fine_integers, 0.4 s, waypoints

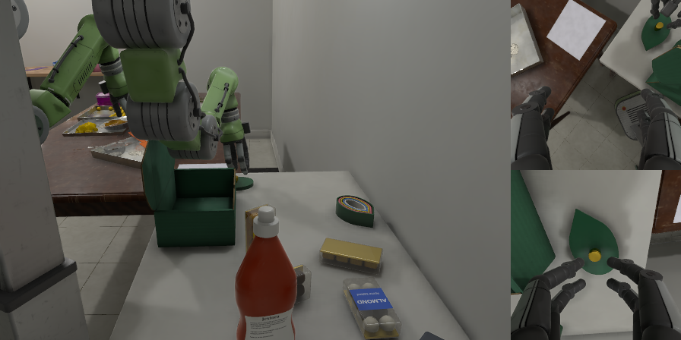R 564 -75 57, 7 -16 -98, 92 39 0, 32, tips 18 -24 146, 18 24 146, -18 24 146, -18 -24 146. L 431 195 207, 34 0 -94, -43 -89 -16, 126, tips 18 74 147, 18 -74 147, -18 -74 147, -18 74 147. Base. Camera -399 -627 473, 83 43 -36, 46 -89 -1
56379,-7455,5674,16576,24924,-1461,3233,1846,-2399,14639,1842,2434,14631,-1842,2440,14650,-1842,-2417,14650,43053,19548,20744,-29288,7123,-5143,12610,1842,7401,14657,1842,-7408,14653,-1842,-7408,14653,-1842,7408,14653,0,0,0

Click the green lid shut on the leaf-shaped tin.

56360,-7485,4785,16564,24935,-1458,2695,1846,-1898,14639,1842,1934,14631,-1842,1890,14650,-1842,-1867,14650,43031,19586,20747,-29281,7122,-5144,12610,1842,7401,14657,1842,-7408,14653,-1842,-7408,14653,-1842,7408,14653,-7,22,0
